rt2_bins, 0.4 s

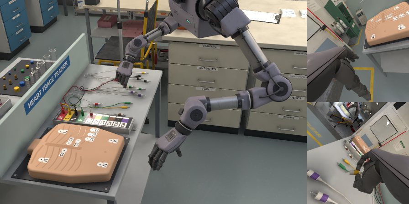R 280 -272 74, 33 10 -94, 48 84 25, 0, tips 15 35 108, 22 55 109, 5 45 62, -12 43 56, -28 41 51. L 328 383 140, 0 0 -100, -100 0 0, 96, tips 15 12 123, 26 -105 124, 5 -106 125, -16 -106 122, -40 -102 103. Base. Camera 736 1254 1044, -32 -77 -56, -92 39 -1

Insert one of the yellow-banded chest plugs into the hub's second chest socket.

0 186 173 139 118 86 147 255 128 127 128 128 128 128 128 128 128 128 128 128 128 128 128 128 128 128 128 128 128 0 128 128 128 128 128 128 128 128 128 128 128 128 128 128 128 128 128 128
